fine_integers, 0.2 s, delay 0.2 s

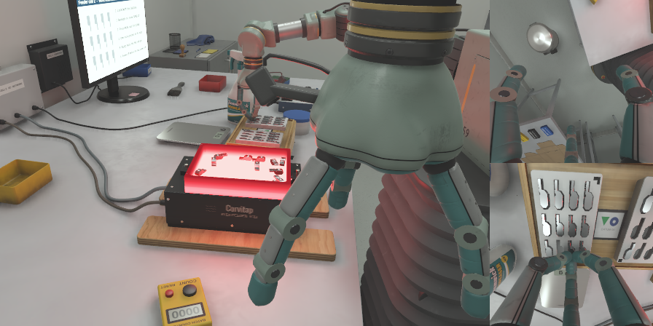R 505 -539 111, -1 1 -100, 59 80 0, 0, tips 0 -7 147, 7 6 147, -6 4 146. L 399 389 327, 0 0 -100, 0 -100 0, 142, tips 0 82 147, 71 -41 147, -71 -41 147. Base. Camera 477 626 517, 4 -89 -45, -100 -5 2
50474,-53879,11068,-9790,-29740,-122,0,0,-738,14679,707,550,14720,-611,352,14643,39859,38881,32663,-31413,-12,28,14210,0,8200,14657,7109,-4105,14653,-7109,-4103,14653,0,0,0

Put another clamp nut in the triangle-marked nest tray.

50478,-53893,11070,-9788,-29743,-119,1254,0,-1395,14625,1210,696,14612,-1167,657,14636,39854,38862,32669,-31414,-11,32,14210,0,8202,14656,7109,-4105,14653,-7110,-4104,14653,5,4,-2
